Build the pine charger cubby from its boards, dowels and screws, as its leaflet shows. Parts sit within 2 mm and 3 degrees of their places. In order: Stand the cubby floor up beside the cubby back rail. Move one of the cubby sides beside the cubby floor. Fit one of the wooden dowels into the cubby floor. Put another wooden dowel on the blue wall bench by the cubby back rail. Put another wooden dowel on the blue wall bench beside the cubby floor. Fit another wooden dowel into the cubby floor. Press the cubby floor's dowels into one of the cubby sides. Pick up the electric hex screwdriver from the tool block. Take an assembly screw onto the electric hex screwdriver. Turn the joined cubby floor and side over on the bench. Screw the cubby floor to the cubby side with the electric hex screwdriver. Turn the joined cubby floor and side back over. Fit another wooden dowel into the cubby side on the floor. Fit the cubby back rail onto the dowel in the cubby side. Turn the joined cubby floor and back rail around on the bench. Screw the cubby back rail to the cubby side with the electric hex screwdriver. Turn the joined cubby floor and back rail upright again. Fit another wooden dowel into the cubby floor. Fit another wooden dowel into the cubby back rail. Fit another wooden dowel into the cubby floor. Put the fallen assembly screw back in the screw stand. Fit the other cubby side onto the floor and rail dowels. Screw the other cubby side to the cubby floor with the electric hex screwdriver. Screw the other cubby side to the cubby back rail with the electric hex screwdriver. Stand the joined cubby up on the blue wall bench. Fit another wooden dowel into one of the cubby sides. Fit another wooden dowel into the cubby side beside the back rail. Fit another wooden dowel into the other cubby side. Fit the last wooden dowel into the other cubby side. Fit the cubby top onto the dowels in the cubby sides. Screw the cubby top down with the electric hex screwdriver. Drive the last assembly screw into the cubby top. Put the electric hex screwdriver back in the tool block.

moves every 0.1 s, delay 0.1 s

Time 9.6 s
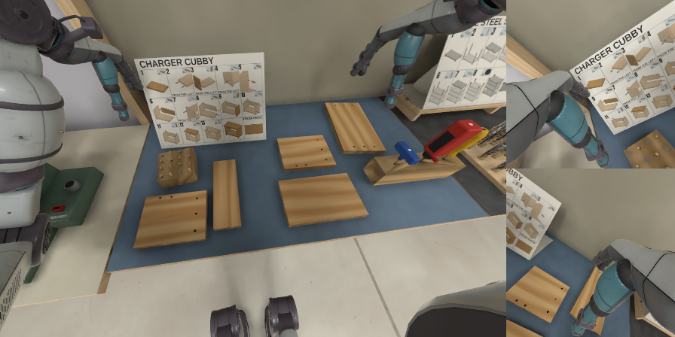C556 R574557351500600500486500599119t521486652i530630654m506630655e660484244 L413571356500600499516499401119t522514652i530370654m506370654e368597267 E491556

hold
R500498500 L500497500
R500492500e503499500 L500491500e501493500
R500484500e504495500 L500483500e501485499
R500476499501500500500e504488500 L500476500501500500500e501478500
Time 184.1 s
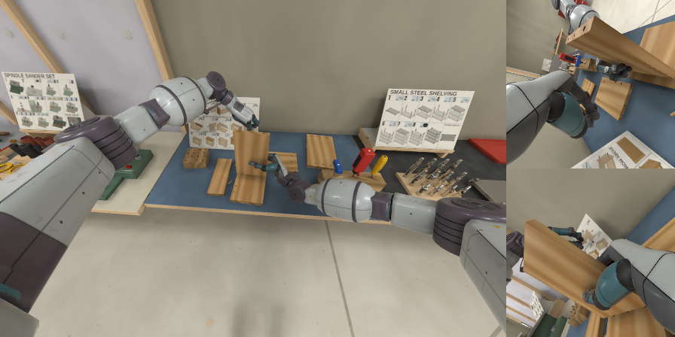C546 R503639394402498520520497598012t521539653i529572654m506572653e622593291 L495617432527587542417500555000t518443647i533442652m504437654e408564330 E505546

R500504501 Lt505490496i504507497m502505498
R500504500 Lt505497499i505503500m502503500
R499504499 Lt501505501i500496502m501500500
R500504500 Lt500510503i499492504m500499501
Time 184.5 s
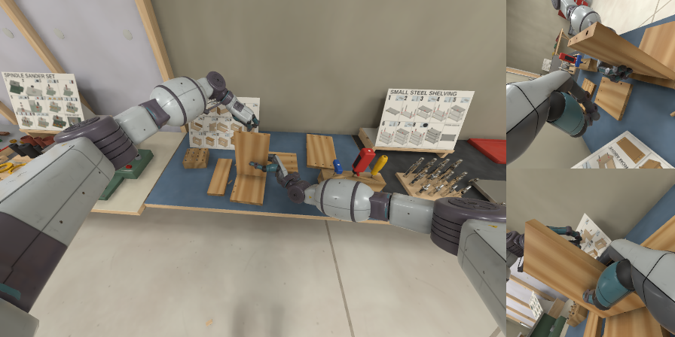C546 R503641395402497520520497598012t521539653i529572654m506572653e621593291 L495617432527587542417500555000t518441647i534442652m504435655e408564330 E505546

R500505500
R500505500
Lt501495499i499505498m501502499
Lt504479492i498516493m501508496
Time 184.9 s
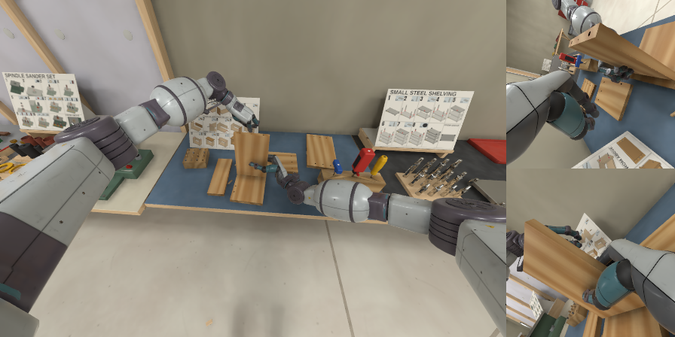C546 R503641395402497520520497598012t522539653i529572654m506572653e621594291 L495617432527587542417500555000t518450650i533435656m504435655e408565331 E505546

Lt506466484i497523487m502513493
L501496498499499500500t505472487i498516491m502510495
L502479487495494501500t505482492i499508495m502507496
L503462475490490503500t506490495i504504498m502505497
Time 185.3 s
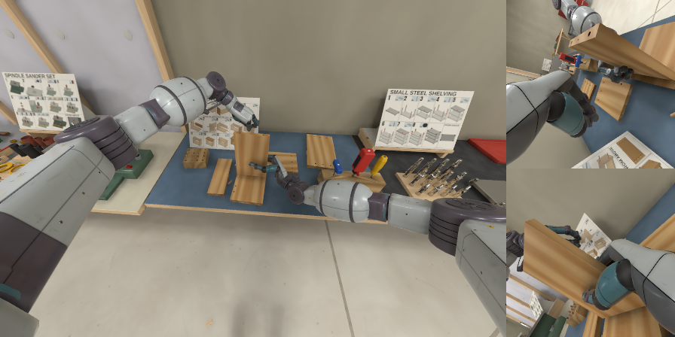C546 R503641395402497520520497598012t522539653i529572654m506572653e621594291 L495617432527587541416500555000t514442648i527443652m503436655e407564331 E505546

Rt502524492m500494498 L504452469488488504500t505497498i505499500m501504498e478470496
L505454468487488504500t501505501i500493503m501501500e482469497
L505460468486487504500t501510503i501490505m500499501e484471497
L505469467486487504500t501509503
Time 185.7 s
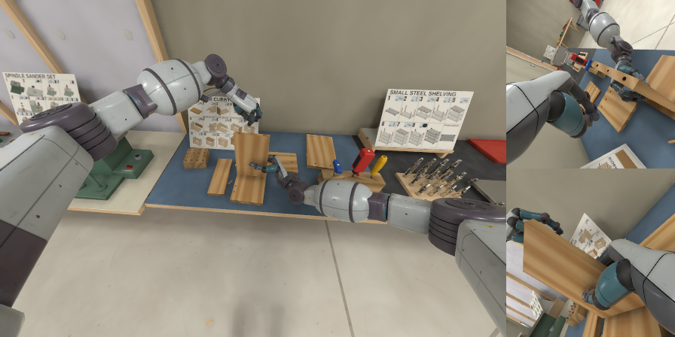C546 R503642395402497520520497598012t522539653i529572654m506572653e621594292 L496600420517593532409502541000t517442647i532443652m504435655e399554329 E505546

L504479468486487504500i501495502
L504487468486487504500t501495498i499505498m501503498
L504496468486487504500t504478492i498516493m502508496e490488496
L504500470487487504500t506466484i497524488m502513493
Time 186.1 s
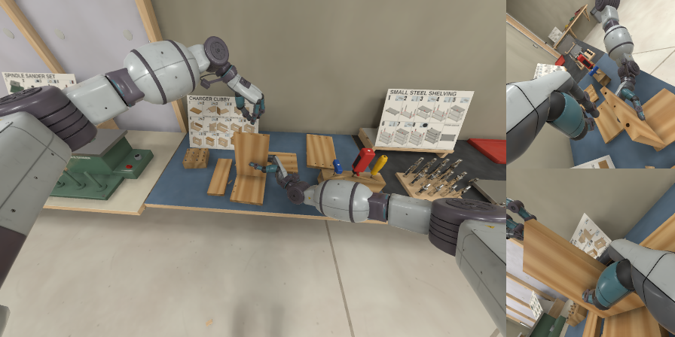C546 R503641395402497520520497598012t522539653i529572654m506572654e621594291 L497590406506599516402502522000t518450650i534436655m504435655e393547327 E505546

L503509475489490503500t505473488i497517491m501510495
L502513483492493502500t504484493i498510495m501508496
Rt501524492 L501511491495496501500t506490496i505507497m502506497
Lt505497499i506502500m502503499
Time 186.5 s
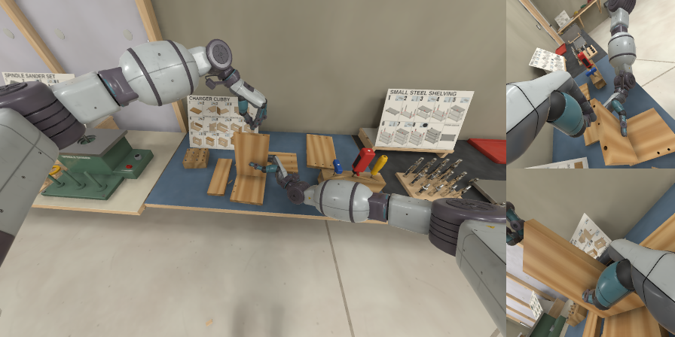C546 R503641395402497520520497598012t522539653i529572654m506572654e621594291 L498592394499600501400499507000t514441647i527441652m502435655e390545326 E505546

Lt501505501i500495503m501501500
Lt500511503i499491504m501499501
L500502502
L499510504t500508502
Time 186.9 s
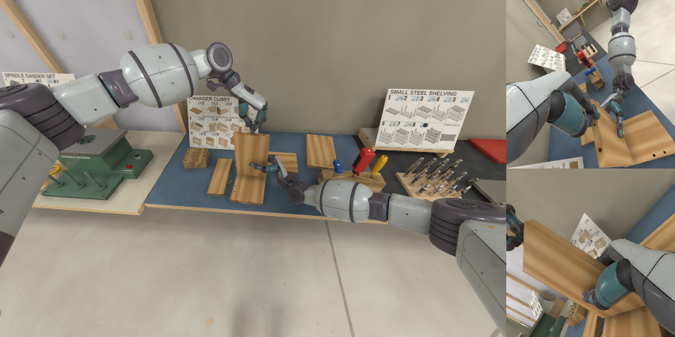C546 R503641395402497520520497598012t522539653i529572654m505572654e621594291 L499593393499600500400499506000t518443648i533439655m504435655e390545326 E505546

L498518505500501500500t500503501i499500500
L498520504t503486495i498511495m501505497e501507500
L499518502t505471488i497521489m501511494
L498518502t506466484i498523487m502513493
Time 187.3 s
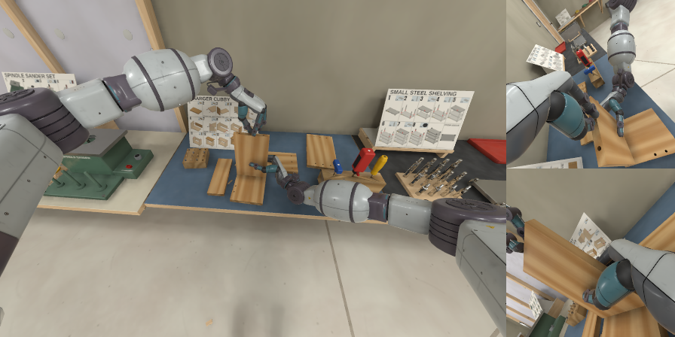C546 R503642395402497520520497598012t521540653i529573654m505572654e621594291 L499597395500600499400500507000t518449649i533437655m504435655e390547326 E505546

Lt505476489i500517491m502509495
Lt507483493i506511495m502506497
L497515504t506491496i506506498m501504498
L497516504t505498499i506502500m500501499
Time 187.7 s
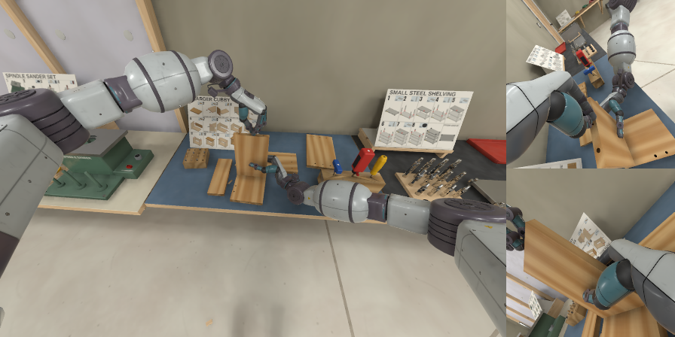C546 R503642395402498521521497598012t521540653i529573654m505572654e620594292 L499598395500600499400500507000t515444648i526439653m504436655e390547327 E505546

L497520502t501506501i500494503m500499500
L497525500t501508502i501492504m500498501
L496525501
Rt502523492m501492497 L496522502i502491504
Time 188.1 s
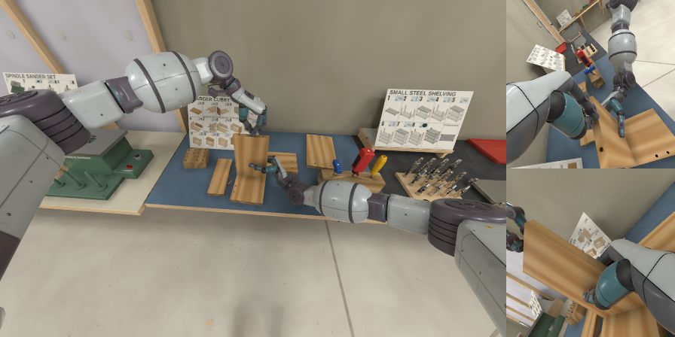C546 R503643395402498520521497598012t521540653i529573654m505572654e620594292 L499598395501600500400501506000t516448648i531443652m504435655e391548327 E505546

L496513502t501503501m501501500
L496502501
L497492501m501501499e499492500
L499482500t502493498i502498500m501504498e499487500
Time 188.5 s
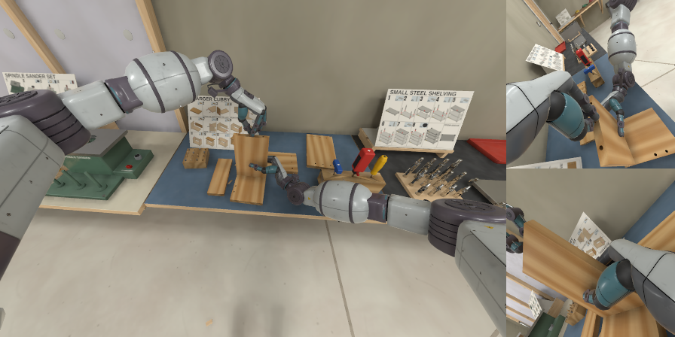C546 R503642395402498520521497598012t521540653i529573654m506572654e620594291 L498598395500600499400500506000t516451650i532441654m505435655e391548326 E505546

L501474500t504478491i500511494m501508495e501485501
L501476499t506465484i498521488m501512493
L500485499t505472487i497515491m501510494
Lt504483492i499508495m502508496
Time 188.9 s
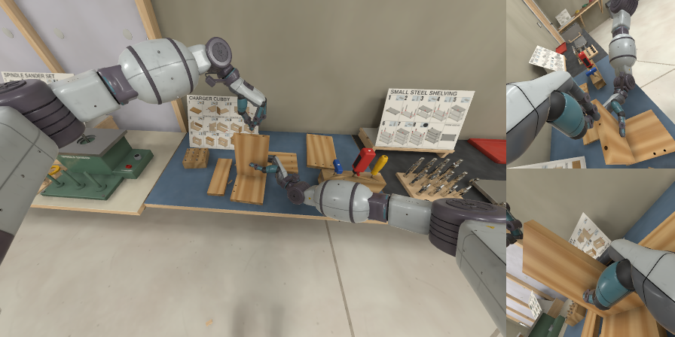C546 R503642395402498520521497598012t521540653i529572654m506572654e621594291 L498589395499600500400499506000t518443647i532443652m504437654e390543326 E505546

Lt506490496i506505498m503506497
Lt505497499i506500501m502504499
Lt501505501i501493504m500502500
Rt502521493i500488496 Lt500511503i500490505m500500501
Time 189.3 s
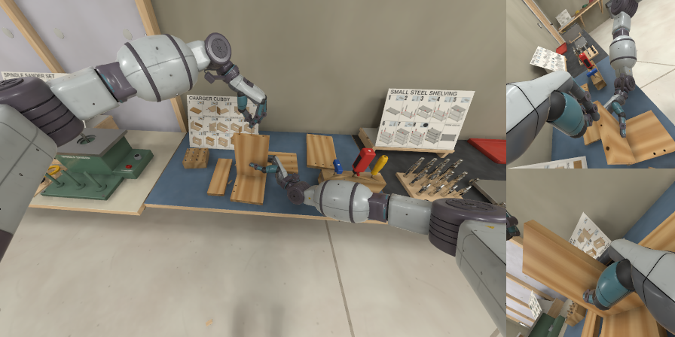C546 R503642395402498520521497598012t521540653i529573654m506572654e621594291 L498588395499600500400499506000t518442647i534443652m505435654e390542326 E505546

Rt501510497i500494498m500497498
Rt500499500i500501500m500500501 Li500497501
Rm500501500 Lt502493498i499506497m500503498
Ri500501500 Lt504476491i498516492m501508495
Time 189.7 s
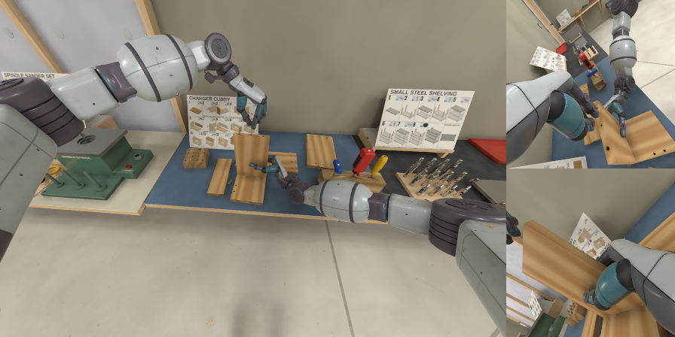C546 R503642395402498520521497598014t520539653i529573654m506573654e621594291 L498588395499600500400499506000t518452650i533435656m505435655e390542326 E505546

R500501499t501500500i500501500m500501499 Lt506465484i497523487m501513493
Rt501499500i500502500m500502500 Lt505474488i496516492m501510495
Rt501495500i500506500m500507500 Lt504485493i498508496m502507496
Rt501492500i500510500m500511500 Lt506492497i504505499m503505498
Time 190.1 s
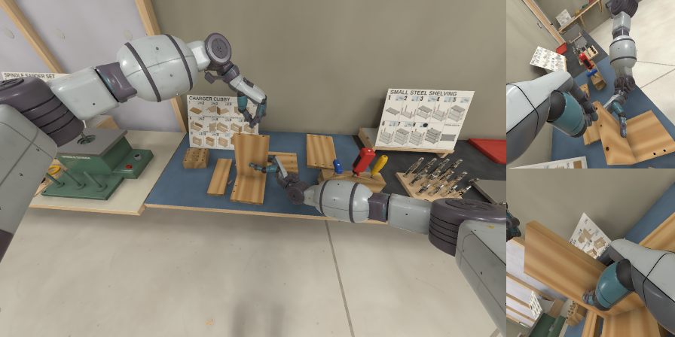C546 R503642395402497520520497598017t521537653i529575655m506575654e621594291 L498588395499600500400499506000t515441647i527442652m502436654e390542326 E505546

Rt500490500i500511500m500512500 Lt505498499i506500501m502503499
Rt500490500i500511500m500511500 Lt501506501i501494503m500501500
Rt500494500 Lt500511503i501491504m500499501
Lt500510503
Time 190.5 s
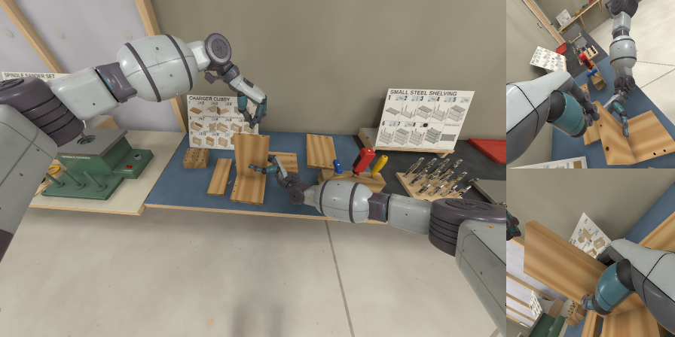C546 R503642395402497520520497598040t521527653i529587654m506588654e621594291 L498588395499600500400499506000t518442647i533442653m504435655e390542326 E505546

hold
Lt501494498i499506498m501503498
Lt504477491i497517492m501508495
Lt506465484i497524487m502513493
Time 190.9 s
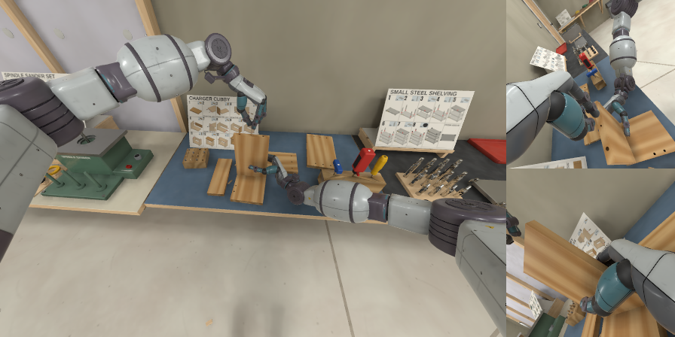C546 R503642395402497520520497598046t521524653i529591655m506591654e621594291 L498588395499600500400499506000t518450650i534435656m504435655e390542326 E505546

Lt505474488i496516491m501510495
Lt504485493i499508496m501507497
R511500498e507493498 Lt506491496i505505498m502506497
R527499495e516488492 Lt505498499i506500501m502503499
